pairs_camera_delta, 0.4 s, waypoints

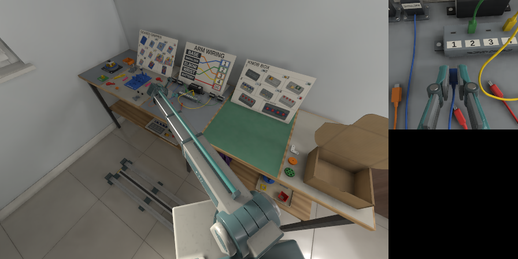R -143 -258 1093, 44 -10 89, 82 44 -35, 12. Base. Camera 1561, 0 -61 -79

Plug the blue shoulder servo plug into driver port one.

position x=+16 y=-38 z=-10 rotation rx=-22.9 ry=-12.5 rz=+8.6 grip=-12 | base forward=+0 left=+0 turn_left=+0.0
